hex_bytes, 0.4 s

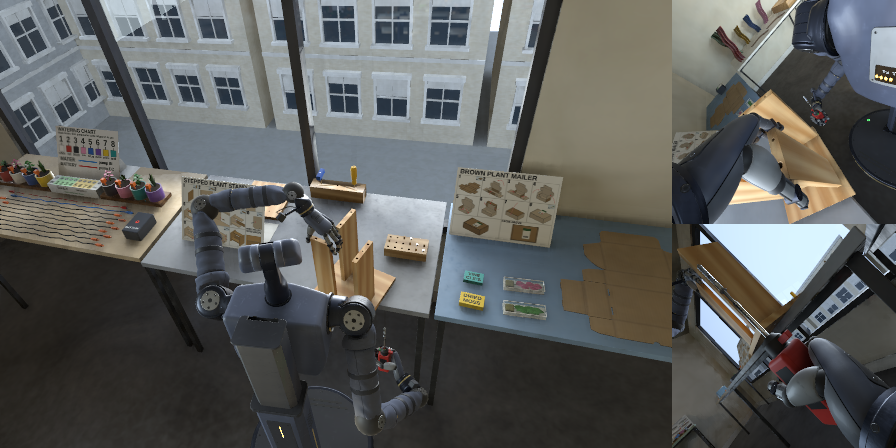R 20 1519 919, -96 -7 28, 29 -28 92, 0, tips 24 33 125, 21 47 113, 6 33 95, -8 32 95, -26 44 104. L -137 1123 1121, 0 100 0, -85 0 53, 96, tips 15 13 123, 21 -105 125, 4 -106 125, -13 -106 121, -27 -100 104. Base. Camera 2225, -5 67 74, 100 8 0

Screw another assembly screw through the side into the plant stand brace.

800800800800800800FFF80080080080080080080080080080080080080080080080080080080080080012E80080E7F380080080080084280080085380080185682C800800800
